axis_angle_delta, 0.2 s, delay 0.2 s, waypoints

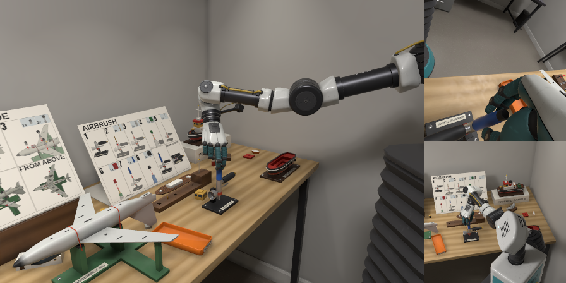R 572 -314 155, 1 0 -100, -10 99 0, 19, tips 16 29 124, 25 62 126, 7 64 125, -10 43 56, -22 41 51. Base. Camera 641 625 538, -5 -95 -31, -100 5 0

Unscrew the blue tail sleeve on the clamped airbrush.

position: -0.1 0.0 0.0; rotation: 0.00 0.03 -1.00 14.5; gripper: 2.3; thumb: -0.1 -0.1 0.1; index: -0.1 0.5 -0.1; middle: 0.0 0.3 -0.1; ring: 0.0 -0.2 0.7; little: 0.0 -0.1 0.6
base: 0.0 0.0 0.0
